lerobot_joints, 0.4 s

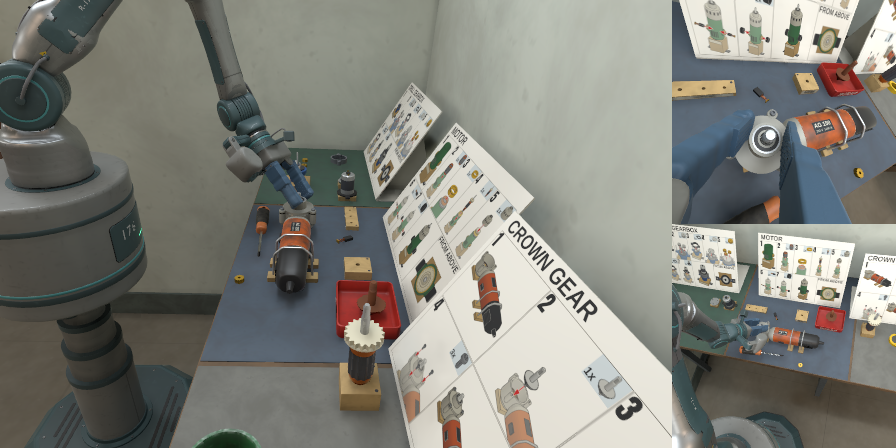R joints -19 36 130 -110 39 -27, 547 20 97, 56 -44 -70, -52 -85 12, 37. Torso joints 250. Base. Camera 586 -845 513, 6 87 -48, 100 -4 4
{"j1.pos": -18.9, "j2.pos": 36.4, "j3.pos": 130.4, "j4.pos": -110.2, "j5.pos": 39.5, "j6.pos": -27.0, "grip.pos": 41, "t1.pos": 249.9, "forward.pos": 0.0, "left.pos": 0.0, "turn_left.pos": 0.0}

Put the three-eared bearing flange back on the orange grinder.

{"j1.pos": -18.8, "j2.pos": 36.8, "j3.pos": 130.3, "j4.pos": -110.5, "j5.pos": 39.5, "j6.pos": -26.6, "grip.pos": 31, "t1.pos": 249.9, "forward.pos": 0.1, "left.pos": -0.2, "turn_left.pos": 0.0}
